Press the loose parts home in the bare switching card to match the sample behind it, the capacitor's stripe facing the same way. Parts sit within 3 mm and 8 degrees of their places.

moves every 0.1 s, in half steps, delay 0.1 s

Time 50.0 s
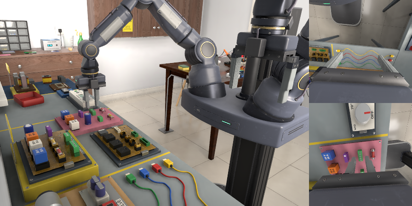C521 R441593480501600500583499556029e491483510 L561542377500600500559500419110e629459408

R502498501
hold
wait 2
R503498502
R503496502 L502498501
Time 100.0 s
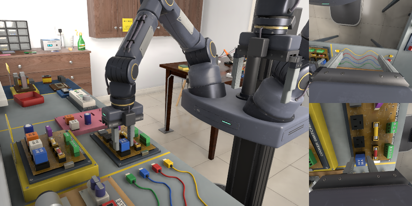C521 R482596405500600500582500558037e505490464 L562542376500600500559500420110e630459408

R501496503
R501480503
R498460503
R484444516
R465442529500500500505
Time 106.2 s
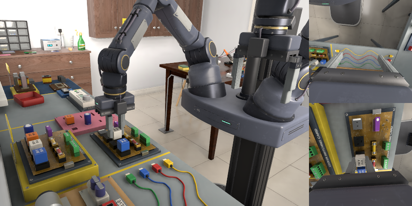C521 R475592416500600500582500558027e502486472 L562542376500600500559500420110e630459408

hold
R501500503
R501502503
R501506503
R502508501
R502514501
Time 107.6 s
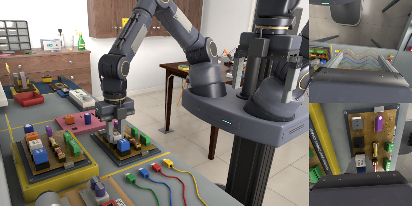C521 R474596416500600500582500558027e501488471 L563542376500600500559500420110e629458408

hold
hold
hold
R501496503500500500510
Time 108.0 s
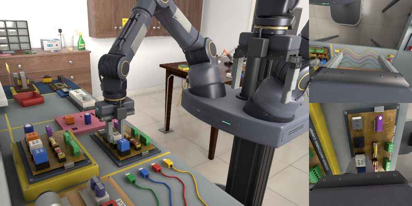C521 R474596416500600500582500558027e501488471 L562542376500600500559500420110e630459408

hold
hold
hold
hold
hold
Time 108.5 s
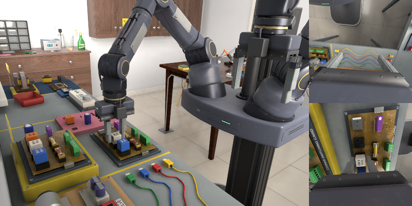C521 R474595416500600500582500558037e501487471 L562542376500600500559500420110e630459408

R502496501
R502480501
R498460503
R481448516
R460450533500500500505
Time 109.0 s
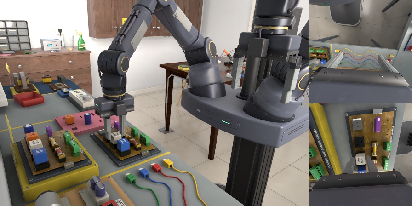C521 R474593416500600500582500558037e502486473 L562542376500600500559500420110e630459408

R436466553
R421484565
R413496569
R413498569
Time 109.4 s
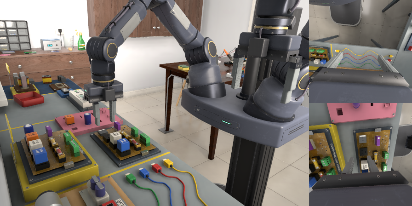C521 R463585425500600500582500558042e499483481 L562542376500600500559500420110e630459408

R416498569
R412500571
R413500569
R413504569
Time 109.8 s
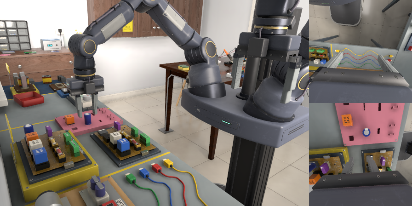C521 R447584437500600500582500558042e492487489 L562542376500600500559500420110e630459408

R417510567
R422518563
R447528546
R470532526
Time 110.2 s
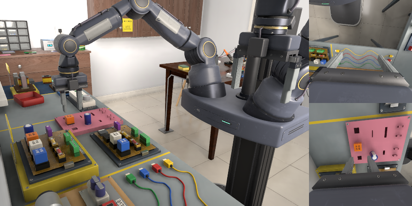C521 R428587453500600500582500558042e485494494 L562542376500600500559500420110e630459408

R490522508
R498508503
hold
hold
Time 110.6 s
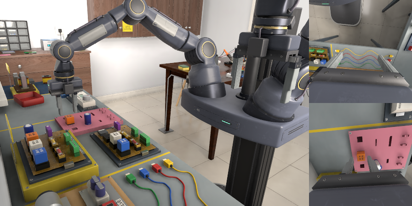C521 R424591456500600500582500558042e483498495 L562542376500600500559500420110e630459408

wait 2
R501498498
hold
R503498499
hold
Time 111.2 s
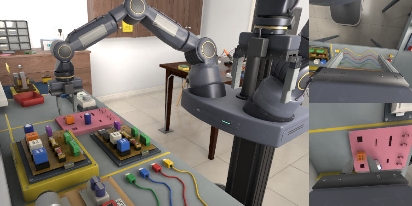C521 R424591456500600500582500558042e483498495 L562542376500600500559500420110e630459408

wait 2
R503522502
R505542503
R505544503
R502526501
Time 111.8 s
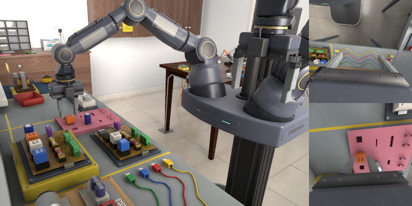C521 R424596456500600500582500558042e482499495 L562542376500600500559500420110e630459408

R502514501
hold
hold
R502498501500498500460
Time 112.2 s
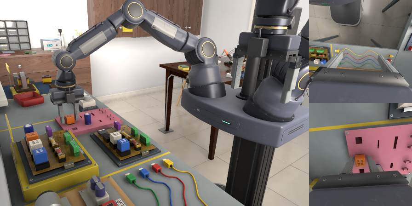C521 R424600456500600500582500558042e481501494 L562542376500600500559500420110e630459408

R502498501500498500460
R502498501500500500460
R502498501500500500465
hold
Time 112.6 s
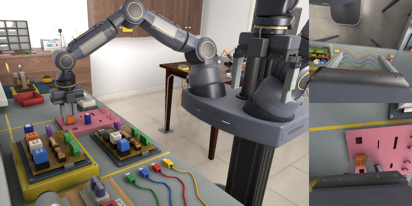C521 R424600456500600500581500558027e481501494 L562542376500600500559500420110e630459408

hold
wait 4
R502476501
R504454498
R522432486
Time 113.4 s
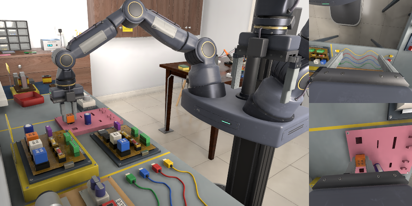C521 R424598457500600500581500559027e481501494 L562542376500600500559500420110e630459408

R544428472
R568438454
R584462446
R594482438e542460471
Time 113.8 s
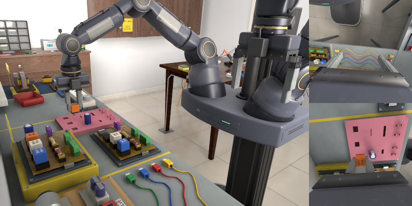C521 R432585451500600500581500558027e487491494 L562542376500600500559500420110e630459408

R592494440500502500500
R594500438
R594504438
R590514440
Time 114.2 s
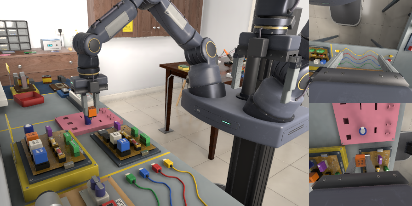C521 R450583438499600500582500558027e495484488 L562542376500600500559500420110e630459408

R582526447
R558536462
R531538480
R511526495
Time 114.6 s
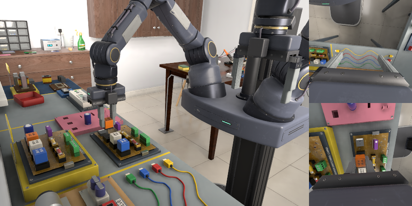C521 R466588427499600500581500558027e500483481 L562542376500600500559500420110e630459408

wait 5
R501498503
hold
hold
R499500502
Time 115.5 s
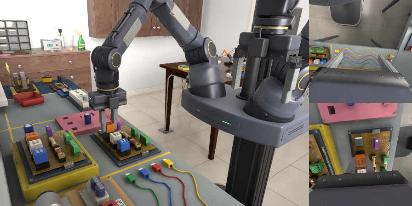C521 R467592426500600500582500558027e499484479 L562542376500600500559500420110e630459408

R499504502
R500506500
R502508501
R502512501
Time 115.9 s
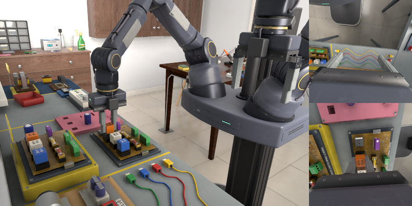C521 R467593426500600500582500558027e499485479 L562542376500600500559500420110e630459408

R501520503
R501536503
R501550503
R501548503
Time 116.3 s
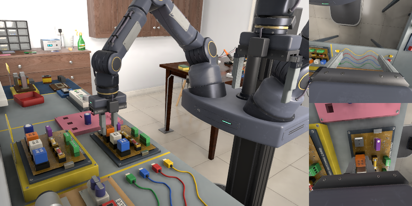C521 R467595426499600500582500558027e498486478 L562542376500600500559500420110e629459408

R501538503
R501518503
R501500503
R501496503
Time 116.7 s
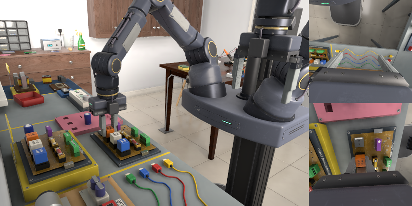C521 R467596426500600500582500558027e498487477 L562542376500600500559500420110e629459408

hold
hold
hold
R501496503500500500510
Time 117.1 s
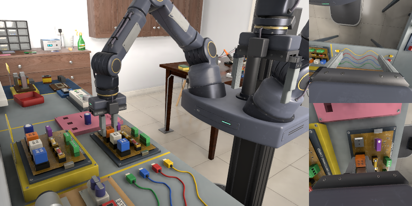C521 R467596426500600500582500558027e498487478 L562542376500600500559500420110e630459408

hold
hold
hold
hold
hold
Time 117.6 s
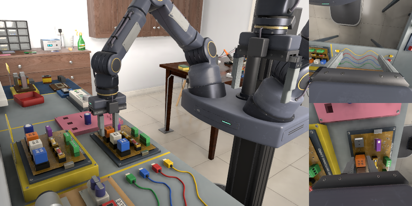C521 R467596426500600500582500558037e498486478 L562542376500600500559500420110e630459408

R502496501
R502478501
R501458503
R491440513
R477436530500500500503
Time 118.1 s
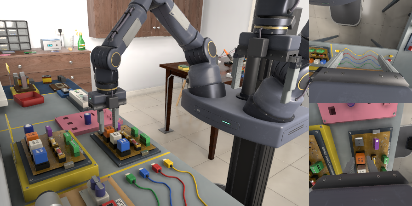C521 R467592426500600500582500558037e499484479 L562542376500600500559500420110e630459408

R455454554
R438480572
R430498583
R427502585
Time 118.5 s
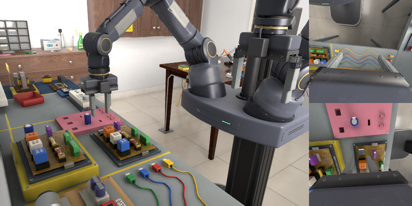C521 R457583438500600500582500558040e499480488 L562542376500600500559500420110e630459408

R432508582
R435516577
R455526554
R477530530
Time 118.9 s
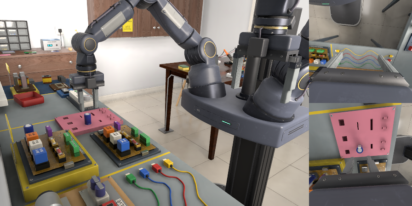C521 R445584453500600500582500558040e493483497 L562542376500600500559500420110e630459408

R491522513
hold
hold
hold
hold
